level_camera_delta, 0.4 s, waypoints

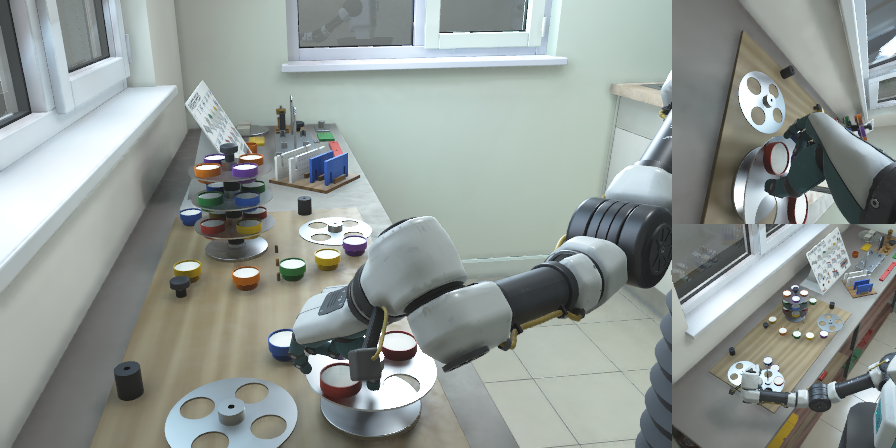R -3 415 582, 15 93 34, -92 0 39, 48, tips 15 4 125, 15 90 126, 6 44 72, -10 40 62, -22 39 56. Base. Camera 504, 0 36 93, 100 1 0

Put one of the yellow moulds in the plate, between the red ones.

R498494502500501501499t500500500i499499500m500500501r500500503l500500502 B500500500
